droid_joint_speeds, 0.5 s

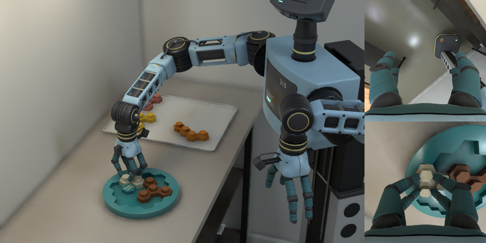R joints 80 37 -97 81 -96 76 102, 530 -189 43, 0 0 -100, -54 84 0, 22, tips 18 -17 131, 19 21 131, -19 19 131, -19 -19 131. L joints 48 123 -28 128 -58 95 -72, 279 402 319, 0 0 -100, 0 -100 0, 112, tips 19 66 131, 19 -66 131, -19 -66 131, -19 66 131. Torso joints 780. Base. Camera 819 1384 1174, -24 -82 -51, -96 29 -1

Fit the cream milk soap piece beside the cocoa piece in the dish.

[0.00, 0.00, 0.00, 0.00, 0.00, 0.00, 0.00, 0.74, 0.000, -0.015, 0.000, 0.000, 0.021, 0.004, 0.000, 0.022, 0.004, 0.000, -0.022, 0.006, 0.00, 0.00, 0.00, 0.00, 0.00, 0.00, 0.00, 0.00, 0.000, 0.000, 0.000, 0.000, 0.000, 0.000, 0.000, 0.000, 0.000, 0.000, 0.000, 0.000, 0.000, 0.000, 0.000, 0.000]
